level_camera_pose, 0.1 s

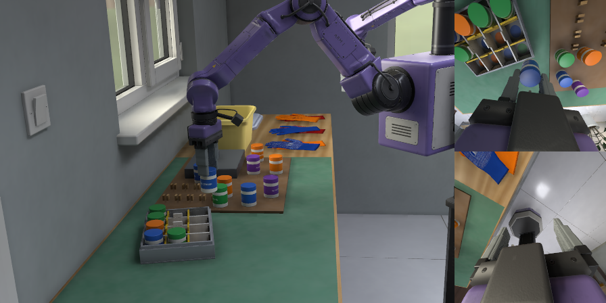R 448 363 2032, 0 100 0, 83 0 56, 94. L -73 448 1408, 1 100 0, 44 -1 90, 42. Base. Camera 604, -1 28 96, 100 5 0
R612591758500600500583500556094 L482612602501600500544499590042 B500500500

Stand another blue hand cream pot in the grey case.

L473612586500600500556500583032
